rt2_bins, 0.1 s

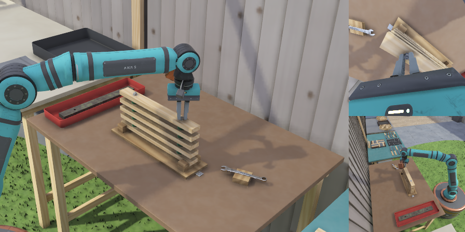R 636 -507 211, -1 0 -100, -60 80 1, 12. Camera -587 -1222 1052, 73 45 -51, 54 -84 3

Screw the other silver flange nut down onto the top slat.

0 128 128 128 128 128 87 238
